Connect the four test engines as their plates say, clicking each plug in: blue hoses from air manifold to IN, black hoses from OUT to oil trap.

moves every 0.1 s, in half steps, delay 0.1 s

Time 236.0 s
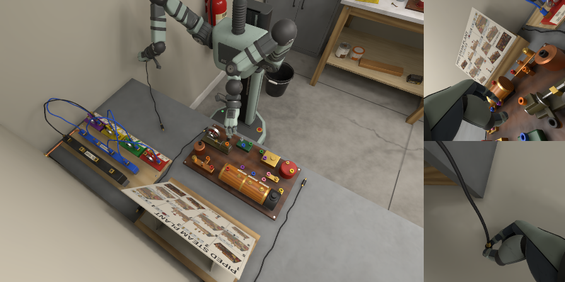C559 R388732537496577564400501492002t513529605i513550606m506538553r491537547e431636532 L512711385515596475529520594014t513479604i513442605m505464562r491467555e561629441

R503498500
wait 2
R503498500
R505498496 B501499498
R506498492501498502500 B501498496
R508498488 B502497494
R510498484500496500500 B502497492
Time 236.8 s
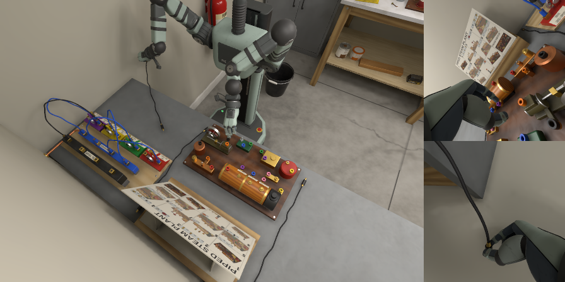C559 R389731536495576564400500492002t513529605i513550606m506538553r491537547e431636531 L511711385515596475529520594014t513479604i513442605m505464562r491467555e560629441

R511500480 B503496490
R512500477500496500500e501502486 B503495488
R515498474500494500500 B504493487
R516500470499492498500 B505493485
R518498466500492500500 B505492483
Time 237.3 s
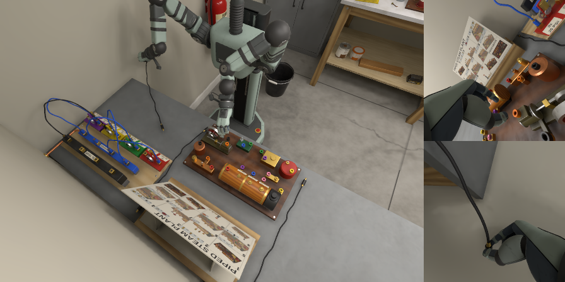C559 R389731536495576564400500492002t513529605i513550606m506538553r491537547e430636531 L503711386514596474533520592014t513479604i513442605m505464562r491467555e554629440

R518498463500492500500 B505492482
R520498462498492501500 B506491481
R523498459498492501500 B506491479
R523500456500492500500 B506490478
R525500455500492500500 B506490478
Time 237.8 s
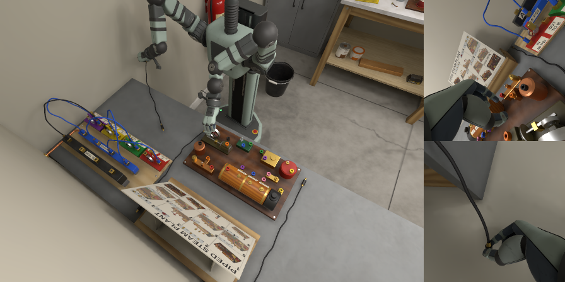C559 R388731536495577564400500492002t513529605i513550606m506538553r491537547e428635530 L488711389512596473539520590014t513479604i513442605m505464562r491467555e542629439

R525498455500490500500 B507490477
R526498454499490498500 B507489476
R526498451499490498500 B507489476
R526500451500490500500e514504464 B507489476
R526500451500490500500 B507489476
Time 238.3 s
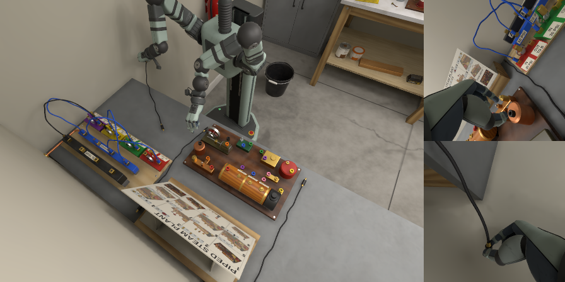C559 R388731535495577564400501491002t513529605i513550606m506538553r491537547e427634530 L469711393510596472547520586014t513479604i513442605m505464562r491467555e528629439

R525498452500490500500 B507489476
R523500454500490500500 B507489477
R525498455498490501500 B507490477
R525498455498492501500 B506490477
R525498458500492500500 B506490478
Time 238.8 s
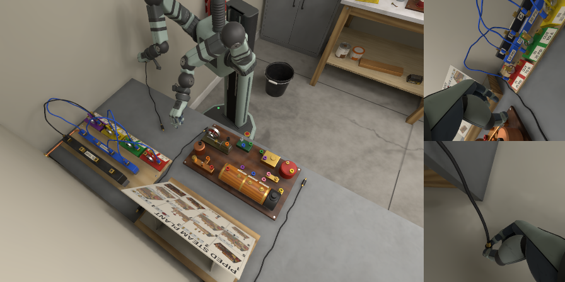C559 R388731535494577564400500491002t513529605i513550606m506538553r491537547e426635530 L451711400508596472554520582014t513479604i513442605m505464562r491467555e513629440

R523500462500492500500 B506491480
R520500462500492500500 B506491481
R518500463500492500500 B505492482
R520498467500494500500 B505492484
R516498473499494498500 B504494485
